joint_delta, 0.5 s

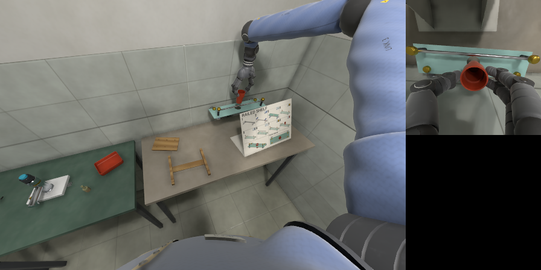R joints 114 31 -132 69 -69 29 23, 952 -398 286, 0 1 -100, -21 98 1, 49, tips 0 -36 177, 15 35 178, -15 36 178. Torso joints 785. Base. Camera 137 -17 780, 67 -9 -74, -14 -99 0

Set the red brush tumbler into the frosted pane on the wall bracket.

R460509517501519467507485t500508498i500494499m500493499 B500500500
